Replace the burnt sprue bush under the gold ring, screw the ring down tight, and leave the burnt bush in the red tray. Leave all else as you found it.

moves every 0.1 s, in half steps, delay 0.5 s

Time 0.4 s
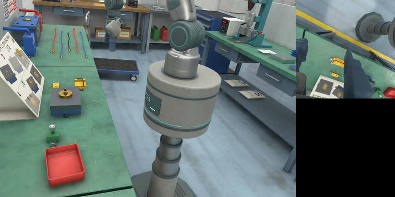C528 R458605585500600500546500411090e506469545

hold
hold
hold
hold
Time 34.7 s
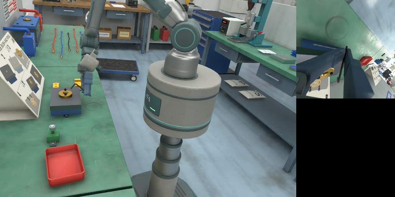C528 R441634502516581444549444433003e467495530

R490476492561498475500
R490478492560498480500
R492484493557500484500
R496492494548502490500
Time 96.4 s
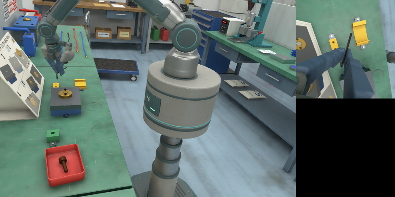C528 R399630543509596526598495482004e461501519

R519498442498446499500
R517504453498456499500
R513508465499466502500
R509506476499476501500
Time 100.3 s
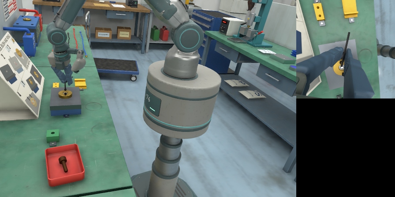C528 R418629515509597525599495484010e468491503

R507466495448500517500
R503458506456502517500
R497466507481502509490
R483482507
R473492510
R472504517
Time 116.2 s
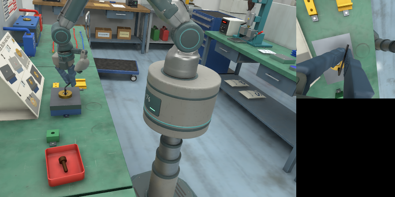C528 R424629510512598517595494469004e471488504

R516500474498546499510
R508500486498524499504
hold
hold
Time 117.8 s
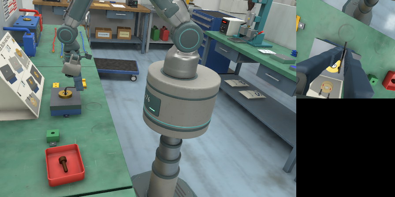C528 R433628501512599501540496409010e474485504

R482510521
R490522509
R496526500500500500500
R502518496
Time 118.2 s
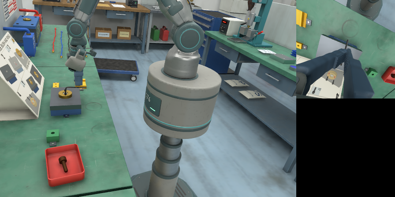C528 R430623503500600500540500409000e481478506

R503504497
hold
hold
hold
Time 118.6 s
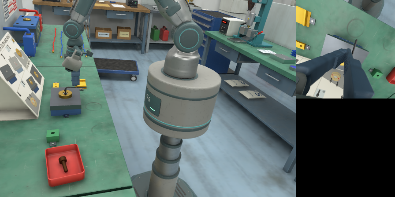C528 R427627505500600500540500409000e477481507

R508498491
R515496480500498500500
R521496463500494500500
R517496446500492500500
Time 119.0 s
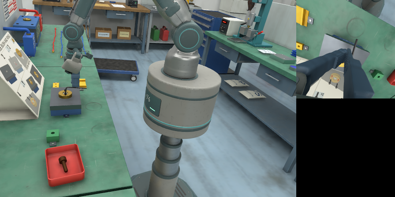C528 R427628505500600500540500409000e476482507

R500498428500492500500
R476498415500490500500
R436500426500488500500
R406500451500486500500
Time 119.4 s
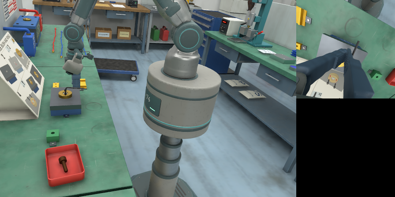C528 R429628501500600500542500409000e477481505

R393498503497486501500
R404498553497486501500
R444496597499486502500
R493498613499486502500
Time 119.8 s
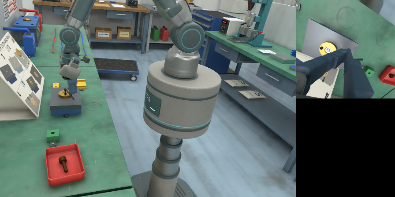C528 R424628486500600501548501413000e475484496

R550496600499486502500
R589496567500486503500
R610496513502486501500
R610498463503486500500
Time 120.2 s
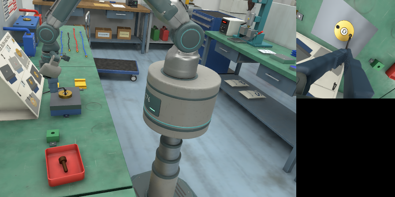C528 R406628491501600500556500417000e469491498

R574498416503486500500
R531498391500486500500
R472498393499486499500
R428498417499486499500
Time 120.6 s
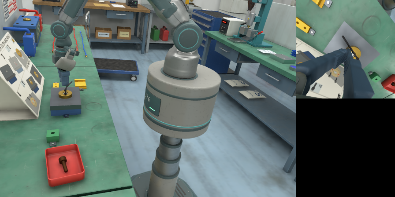C528 R417628508500600499564500423000e471487509

R398500465499488499500
R392500514500486500500
R416498571498486501500
R455496602498486501500
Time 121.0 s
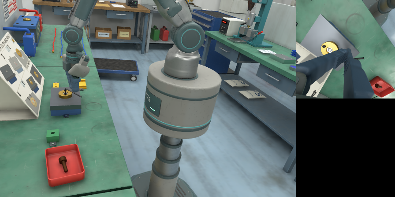C528 R429628491499600500572501430000e477482501

R512496610498488501500
R559496593501486502500
R599496549501486502500
R615496499501486502500
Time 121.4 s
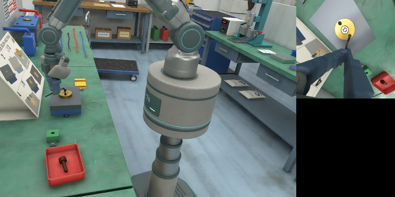C528 R407628489500600500579500439000e468492499

R599498444502486499500
R565498407502486499500
R509500389502486499500
R461498396499486498500
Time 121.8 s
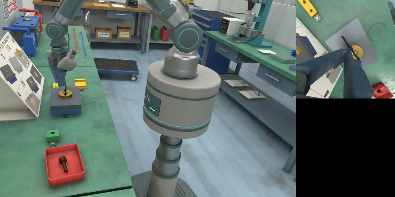C528 R413628507500600500584500446000e469489508

R415498433499486498500
R392498477497486499500
R398500536498486501500
R422498579498486501500
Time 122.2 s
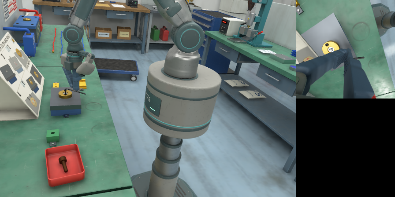C528 R430628495499600500589501454000e477482503

R474498606498486501500
R525496608499486503500
R579496579501486502500
R608496539502486501500
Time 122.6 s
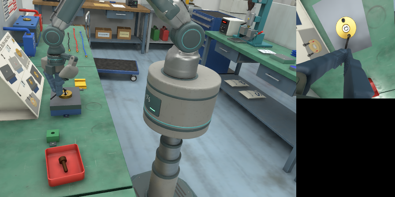C528 R409629486500600500594500465000e469491497

R611498480502486501500
R593498432502486500500
R548498398502486500500
R500498388500486498500
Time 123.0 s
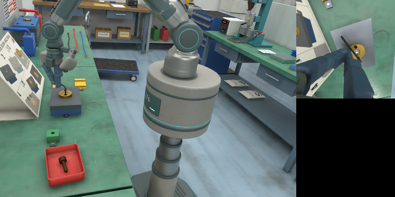C528 R412629506500600499597500475000e470489508

R443498406500486498500
R405500440498488498500
R389500496498488500500
R398498545498486500500
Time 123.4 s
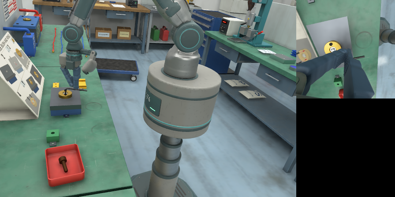C528 R429629496499600500599501484000e477482501

R432496583498486502500
R472498597498488502500
R512498590500492502500
R532498570502492502500
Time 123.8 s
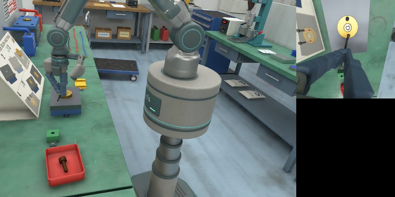C528 R413629483500600500600500494000e470490495

R541498547502494502500
R541498531500494500500
R531496517
R523496511
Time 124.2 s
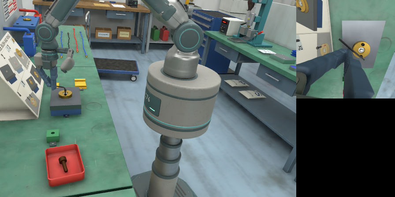C528 R405629501500600499600500502000e467493505

R510488505502500500500
R502478502
R502472502
R510472505500500500517
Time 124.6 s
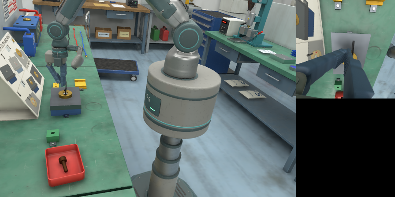C528 R412629509500600499600500507000e470489510

R524480507
R532490506
R532504506
R524510504
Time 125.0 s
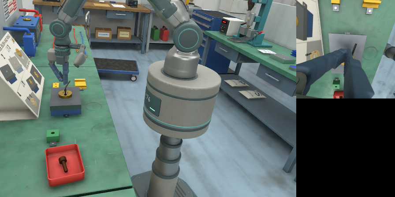C528 R413626510500600500600500507000e472487510

R516508503
hold
hold
hold
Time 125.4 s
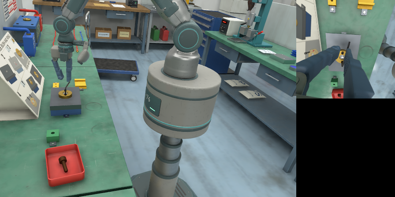C528 R418624511500600500600500507017e475483511

hold
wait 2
R502510498504498498497
R500522498508498497500
R498530498508498495500
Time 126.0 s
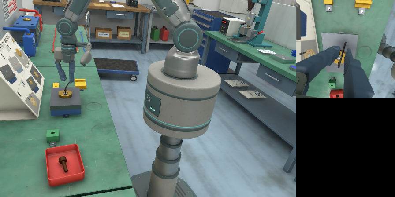C528 R419625512500600500600500507017e475484511

R498528500508498495500
R498516500506498496500
R498504500
hold
R502498500
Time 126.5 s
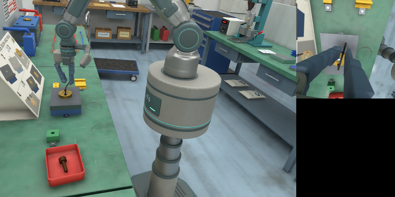C528 R419630512502600504600497508014e471487510

R502498498500500500486
hold
hold
hold
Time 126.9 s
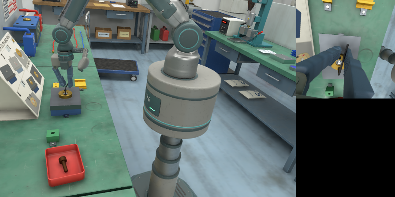C528 R418632512504600507600495508014e469489509

hold
hold
hold
hold
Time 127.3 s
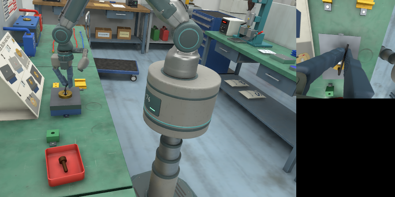C528 R418632512504600507600495508004e469489509

R506494498504506500500
R510492499510514501500
R516488497516526499500
R524488494516540498500
R534490491512554498500
R539494487506566499500
R541496481502574500500
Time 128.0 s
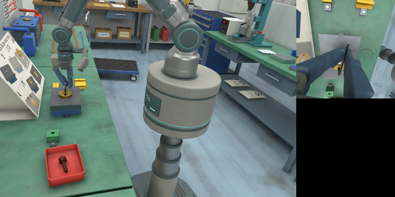C528 R418632512504600508600495506004e469489507

R540498475499578498500
R536498470499578498500
R533498467499578498500
R527498461500578500500
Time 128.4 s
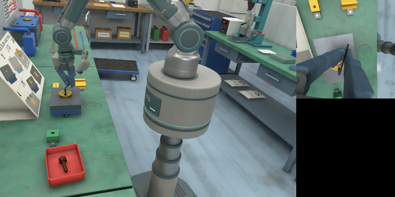C528 R423630511509598517596495474004e471488504

R524498458499580502500
R518498455497580501500
R512498453497580501500
R505498454498578501500
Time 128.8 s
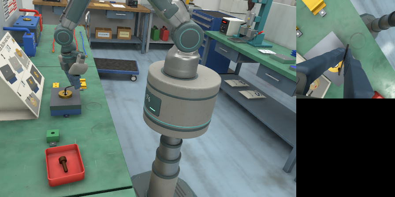C528 R430630507516598511574495433004e471487504

R500498456498576502500
R496498464498562502500
R496500472498544502500
R498500484498524502500
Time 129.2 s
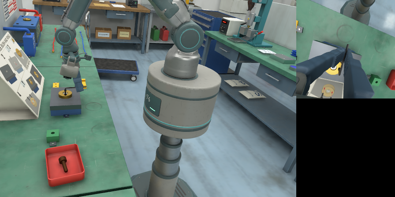C528 R434630498520598500521496402004e472486503

hold
hold
R504500505499486503500
R506500513499472503510
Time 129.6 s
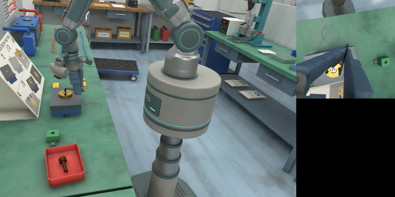C528 R434630491518598491476496403004e472486502

R506498513501476502506
hold
hold
hold
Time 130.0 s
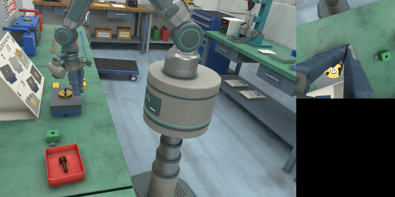C528 R434630490517598490471495404004e472486502

hold
R500500500513498506506
R498502500530496511500
R496502499549496514500
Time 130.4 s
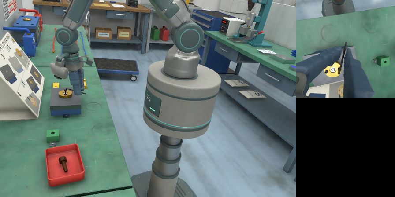C528 R434630492518598492483495402012e473486502

R492500501563498515500
R489500507571502508500
R489500513578506499500
R489500518580510490500
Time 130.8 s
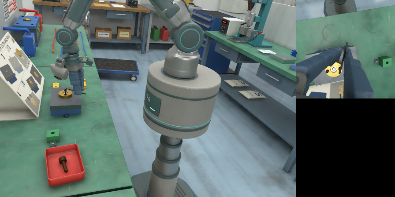C528 R434630492515599501485504401018e473486499

R492498518580512486500
R495496514568510488500
R499496510553508491500
R502496506530504496500
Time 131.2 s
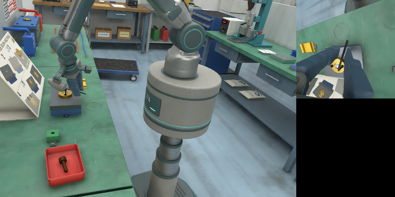C528 R432631493511588546483547414018e471493481

hold
hold
hold
hold
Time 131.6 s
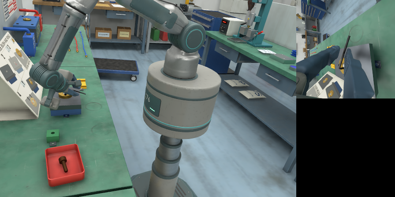C528 R430631496523557579483582446018e463515468

hold
hold
hold
hold
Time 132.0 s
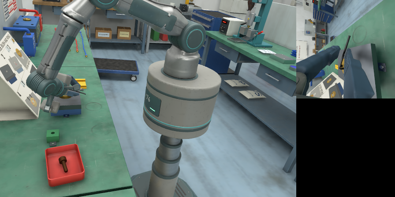C528 R430631496523552582483585451018e462518467

R500498504
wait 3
R504498504501498508497
R503498508501496516494
R501492508500496502500
R500488504498500484500
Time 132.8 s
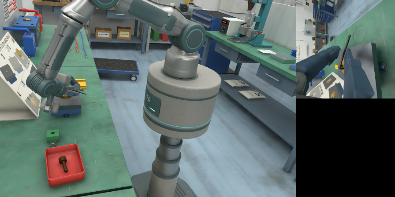C528 R430631497523552582483585450018e462518467

R498492502498500484500
hold
hold
hold
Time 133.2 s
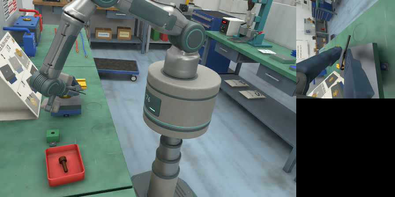C528 R430630498519553583480584450012e463516467

R502496500
hold
hold
hold
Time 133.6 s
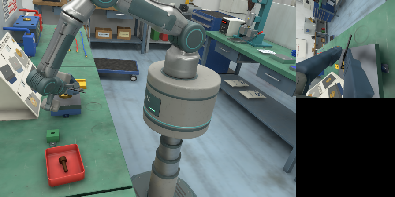C528 R430630498523552582486585450012e462517468

R502498500492502501500
R502498498486502502500
hold
R502498500
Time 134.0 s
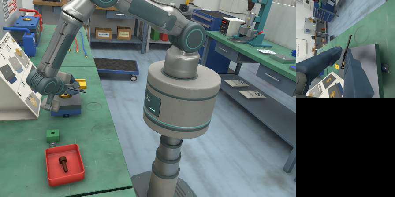C528 R430630498523552582486585450012e462517468

hold
hold
R502498500500500500488
hold
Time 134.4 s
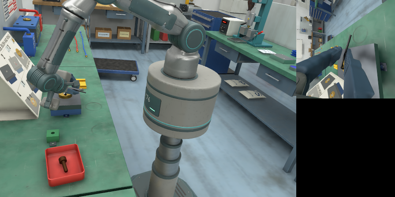C528 R430630497523558578485582444012e463514470

hold
hold
R502498502
hold
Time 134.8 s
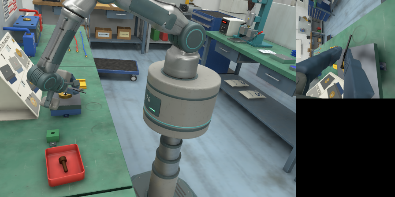C528 R430630497523558578485582444009e463514470

hold
R502494502500500498500
R502490502501500494500
R500482500503500488500
